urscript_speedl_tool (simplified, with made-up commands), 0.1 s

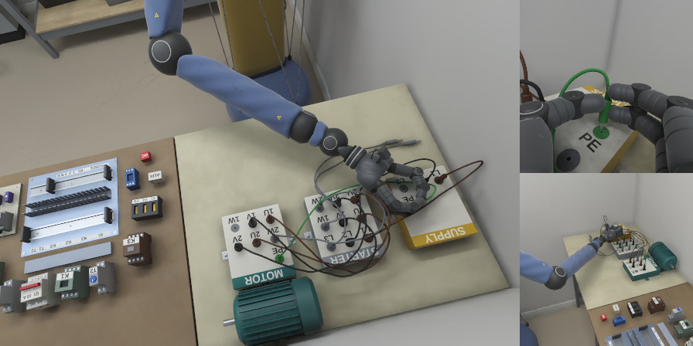R 330 749 227, 76 4 -65, -65 -11 -76, 2, tips 0 -13 158, 15 11 160, -15 12 160. Camera 846, -8 92 39, 100 9 0

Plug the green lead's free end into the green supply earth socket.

speedl(in_tool([-0.015, -0.002, 0.000, 0.00, 0.00, 0.00]), a=5)
rq_move(255)
set_thumb([0.000, 0.000, 0.000])
set_index([0.000, 0.000, 0.000])
set_middle([0.000, 0.000, 0.000])
